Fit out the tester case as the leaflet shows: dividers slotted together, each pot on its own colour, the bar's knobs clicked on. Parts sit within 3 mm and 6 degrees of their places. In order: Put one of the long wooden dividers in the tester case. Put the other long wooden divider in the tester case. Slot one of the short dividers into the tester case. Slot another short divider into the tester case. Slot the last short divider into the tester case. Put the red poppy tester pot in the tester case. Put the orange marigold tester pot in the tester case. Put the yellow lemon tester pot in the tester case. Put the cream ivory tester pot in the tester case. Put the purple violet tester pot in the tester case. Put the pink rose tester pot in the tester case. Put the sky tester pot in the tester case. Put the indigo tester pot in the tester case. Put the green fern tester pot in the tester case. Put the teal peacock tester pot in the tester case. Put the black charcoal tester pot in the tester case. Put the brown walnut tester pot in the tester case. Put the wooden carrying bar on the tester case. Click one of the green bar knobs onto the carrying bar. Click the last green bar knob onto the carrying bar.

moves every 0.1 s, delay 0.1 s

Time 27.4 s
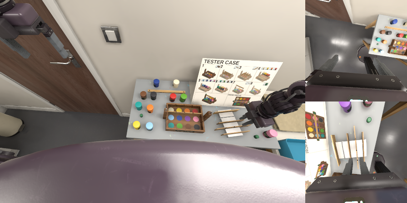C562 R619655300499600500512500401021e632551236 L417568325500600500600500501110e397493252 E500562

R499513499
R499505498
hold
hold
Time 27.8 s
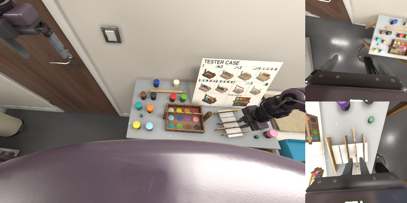C562 R620662299500600500512500401021e632551238 L417568324500600500600500501110e397493251 E500562

hold
hold
hold
hold
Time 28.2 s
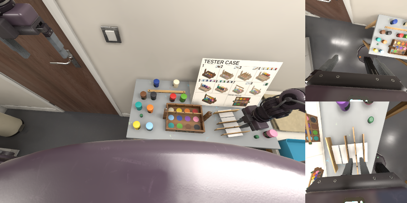C562 R620662299500600500512500401021e632551239 L417568324500600500600500501110e397493251 E500562

R498499499
hold
R498499499
hold
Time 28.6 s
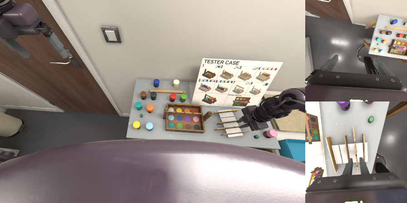C562 R620662299500600500512500401021e632551239 L417568324500600500600500501110e397493251 E500562

hold
R499510499
R499520499
R500526499500499499500
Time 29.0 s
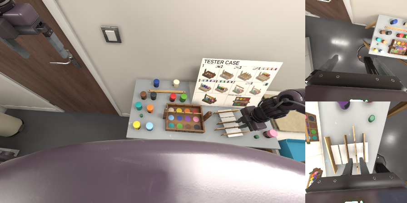C562 R620665299500600500512500401021e632551240 L417568324500600500600500501110e397493251 E500562

R500526499
R499522499500500500500
R499517500
R499509499
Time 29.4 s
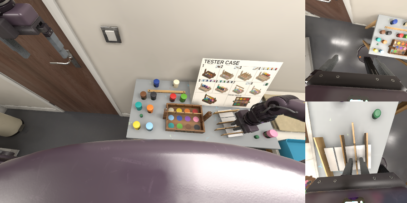C562 R620676299500600500513500401021e631553247 L417568324500600500600500501110e397493251 E500562

hold
hold
hold
R500499499500500500480
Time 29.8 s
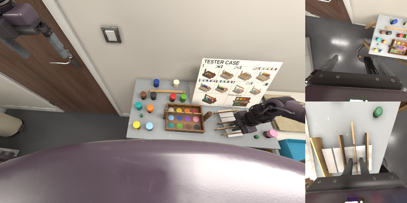C562 R620678299500600500513500401021e631554249 L417568324500600500600500501110e397493251 E500562

hold
hold
hold
hold
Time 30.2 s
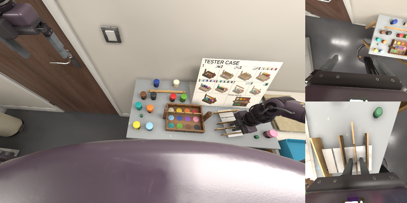C562 R620678299500600500513500401017e631554249 L417568324500600500600500501110e397493251 E500562

hold
R499497499
R499490499
R499481499
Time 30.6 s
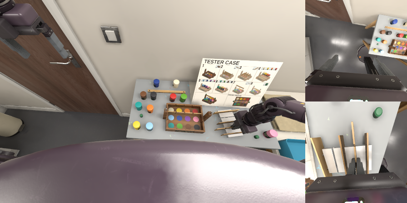C562 R620677299500600500513500401004e631554249 L417568324500600500600500501110e397493251 E500562

R499472499
R495466500
R479468501500501500500
R463474504500503501500
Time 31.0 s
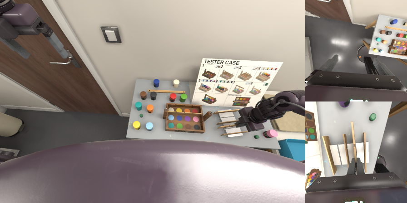C562 R618665300500600500513500401004e632552242 L417568324500600500600500501110e397493251 E500562

R454481506499504502500
R449486507499504502500
R449488506500504502500
R449489505500504502500
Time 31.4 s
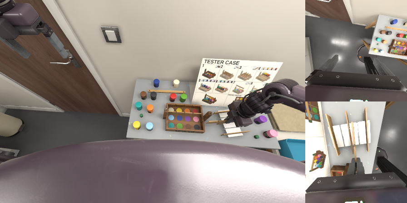C562 R597657302498600500507500400004e632552245 L417568325500600500600500501110e397493251 E500562

R449488505500503502500e495499534
R450488505500503502500
R450488506500504502500
R449490505500504502500
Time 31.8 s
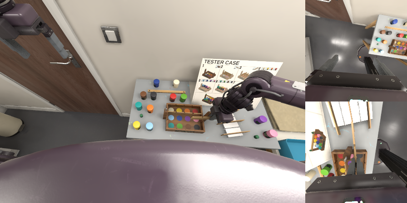C562 R575652305495600500501500400004e629552259 L417568324500600500600500501110e397493251 E500562

R449495505500504502500
R452504505500505502500e478504543
R463519504
R476532502500501501500
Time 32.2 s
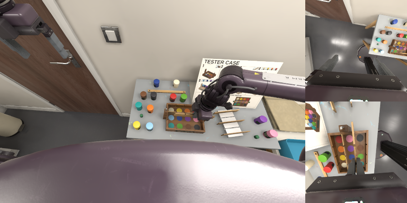C562 R553652308493600500495500400004e622553276 L417568324500600500600500501110e397493251 E500562

R489530500
R498520499
R501511499
R501505499
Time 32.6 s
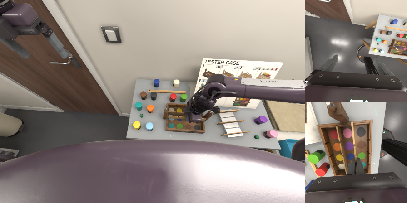C562 R549663308492600500494500400004e616559284 L417568324500600500600500501110e397493250 E500562

R501501499
hold
hold
hold
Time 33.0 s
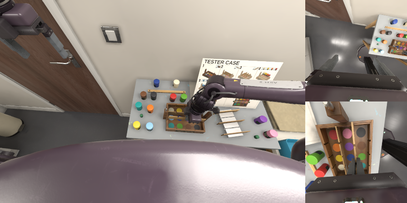C562 R549664308492600500494500400004e616560284 L417568324500600500600500501110e397493251 E500562

hold
hold
R501499499
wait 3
R501501499
R501503499
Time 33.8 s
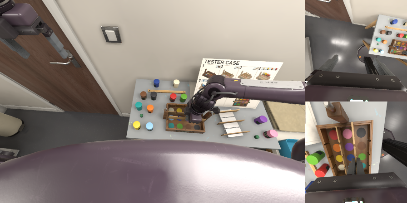C562 R549664308492600500494500400004e616560284 L417568324500600500600500501110e397493251 E500562

R500505498
R500505499
R500505499501501501500
R500505499
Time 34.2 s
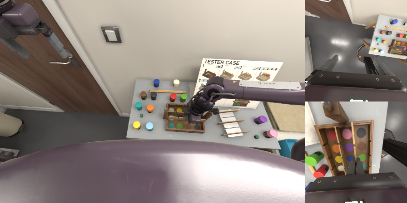C562 R549666308492600500494500400004e616561284 L417568324500600500600500501110e397493251 E500562

R500504498500500500500
R501503499
R501503499500500498500
R500503499500500496500
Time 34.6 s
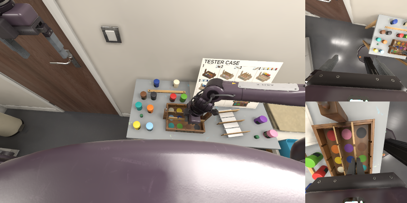C562 R550668308491600501494500400004e615562284 L417568324500600500600500501110e397493251 E500562

R500504499500500495500
R500505499500500496500
R500505498500500497500
R499505499500500498500
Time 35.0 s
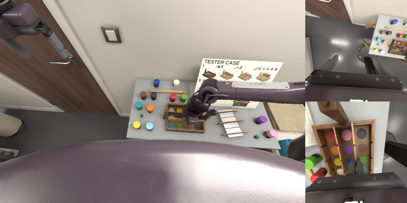C562 R550670308498600500494500400004e612563287 L417568324500600500600500501110e397493251 E500562

R499505499
R500504499
R500504499500500500500
R500505499e496500504
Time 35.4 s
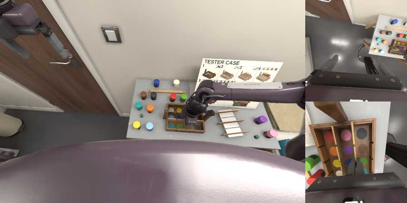C562 R549673308500600500494500400004e610565289 L417568324500600500600500501110e397493251 E500562

R500505499
R500505499
R501505499
R501505499
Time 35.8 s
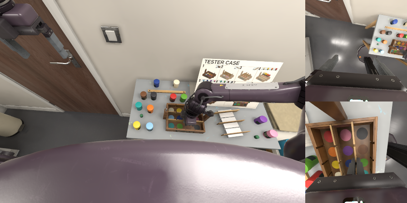C562 R549675308500600500494500400004e609565289 L417568324500600500600500501110e397493251 E500562

R500505499
R500504499
hold
hold
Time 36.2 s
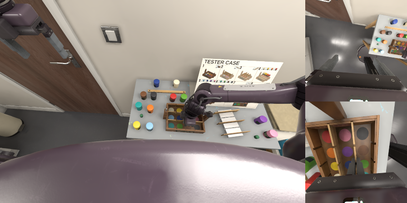C562 R549677308500600500494500400004e609566290 L417568324500600500600500501110e397493251 E500562

R500500499500500500517
hold
hold
hold
hold
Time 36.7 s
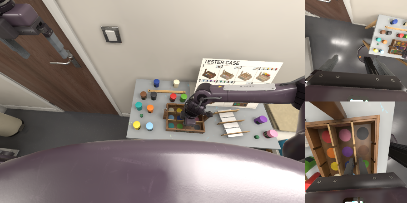C562 R549678308500600500494500400021e609566290 L417568324500600500600500501110e397493251 E500562

hold
R501494499
R501482499
R502469499
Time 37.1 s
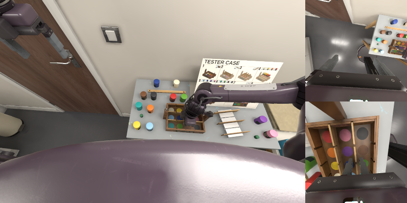C562 R549676308500600500494500400021e609566289 L417568324500600500600500501110e397493251 E500562

R505457499
R512452499
R523454499500499500500e519474480
R534460498500498500500
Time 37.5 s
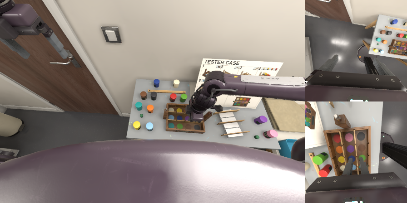C562 R553657308500600501494501400021e615558285 L417568324500600500600500501110e397493251 E500562

R543470498499496500500
R550481498499495500500
R553490499500496500500
R554495499500496499500
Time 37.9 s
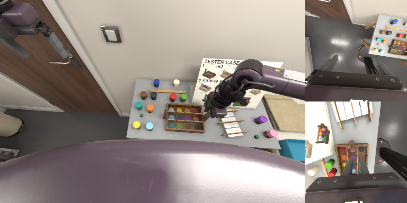C562 R573645308499600500500500400021e626550268 L417568324500600500600500501110e397493251 E500562

R554497498500496499500
R553497498500496499500
R553497499500496500500
R553500499500495500500
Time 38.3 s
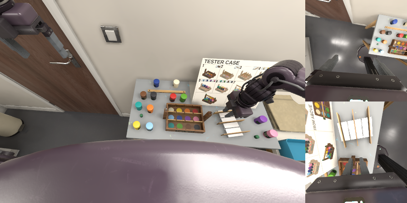C562 R597644308500600500506500400021e631550250 L417568324500600500600500501110e397493251 E500562

R551508498500495499500
R544520499500496499500
R530534499
R516537499
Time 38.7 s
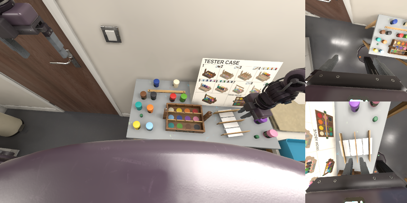C562 R617650308499600500512500401021e632551242 L417568324500600500600500501110e397493251 E500562

R506528499
R500517499
R498508499
R498502499
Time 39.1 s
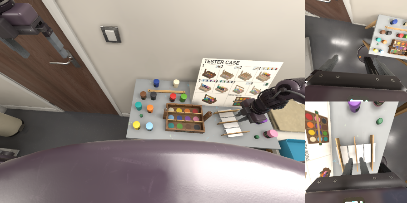C562 R620662308500600500513500401021e632552246 L417568324500600500600500501110e397493251 E500562

hold
hold
hold
hold
hold
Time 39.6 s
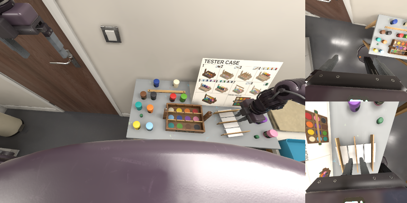C562 R620662308500600500512500401021e632552247 L417568324500600500600500501110e397493251 E500562

R498499499
hold
hold
hold
R499509499
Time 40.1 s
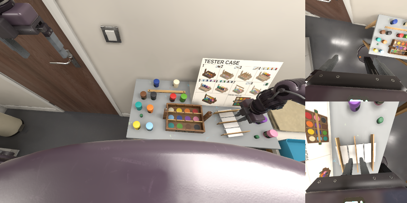C562 R620662308500600500512500401021e632552247 L417568324500600500600500501110e397493251 E500562

R500520498500499500500
R500526499e498502517
R500526500
R499522500501500500500
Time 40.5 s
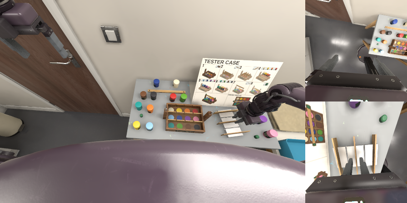C562 R620670308500600499513499401021e631553251 L417568324500600500600500501110e397493251 E500562

R499517498
R499508498
R499501498
hold
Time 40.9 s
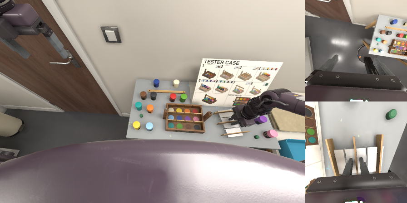C562 R620678308500600500513500401021e630555255 L417568324500600500600500501110e397493251 E500562

hold
R499499500500500500480
hold
R500499499
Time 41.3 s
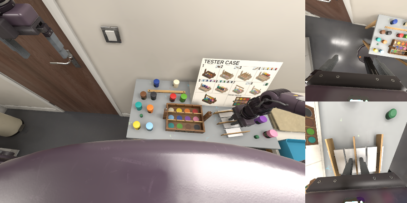C562 R620678308500600500513500401021e630555256 L417568324500600500600500501110e397493251 E500562

hold
hold
hold
R499498499
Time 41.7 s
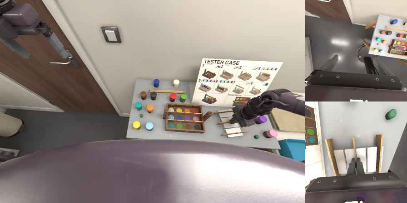C562 R620678308500600500513500401003e630555256 L417568324500600500600500501110e397493251 E500562

R499490499
R499481499
R499471499
R498464499
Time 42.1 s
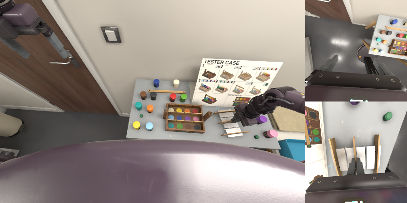C562 R620672308500600500513500401003e630554253 L417568324500600500600500501110e397493251 E500562

R494459499500499500500
R489458500500497499500
R483466502500491499500
R477476502500485499500
